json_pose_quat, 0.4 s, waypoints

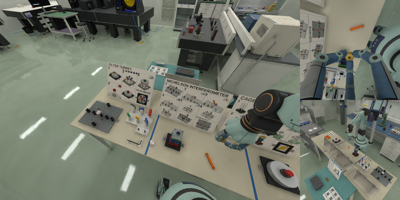R 279 -29 247, 1 -2 -100, -96 29 -1, 17, tips 0 -17 146, 14 8 146, -15 8 146. Base. Camera 40 235 699, 59 20 -78, 33 -95 0
{"arm": {"position": [0.279, -0.029, 0.247], "rotation": [0.004, 0.594, -0.804, 0.009], "gripper": 0.017, "thumb": [0.000, -0.017, 0.146], "index": [0.014, 0.008, 0.146], "middle": [-0.015, 0.008, 0.146]}, "base": [0.000, 0.000, 0.000]}

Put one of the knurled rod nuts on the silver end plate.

{"arm": {"position": [0.279, 0.108, 0.238], "rotation": [-0.003, 0.765, -0.644, 0.002], "gripper": 0.003, "thumb": [0.000, -0.010, 0.143], "index": [0.004, 0.002, 0.141], "middle": [-0.004, 0.002, 0.141]}}
